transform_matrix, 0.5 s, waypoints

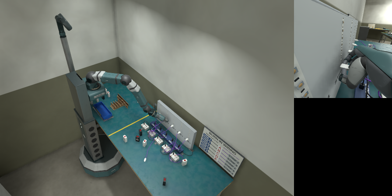R 523 -563 111, 64 -10 -77, 0 -99 14, 2, tips 12 37 104, 18 61 110, 6 45 62. Base. Camera -505 -1590 1617, 46 61 -65, 80 -60 1
matrix: 0.772 0.004 0.636 0.523 0.090 -0.991 -0.103 -0.563 0.629 0.136 -0.765 0.111; gripper: 0.002; thumb: 0.012 0.037 0.104; index: 0.018 0.061 0.110; middle: 0.006 0.045 0.062
base: 0.000 0.000 0.000

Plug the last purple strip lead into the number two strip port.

matrix: 0.774 0.014 0.633 0.527 0.102 -0.990 -0.103 -0.562 0.625 0.144 -0.767 0.111; gripper: 0.000; thumb: 0.021 0.061 0.087; index: 0.025 0.031 0.087; middle: 0.006 0.045 0.063
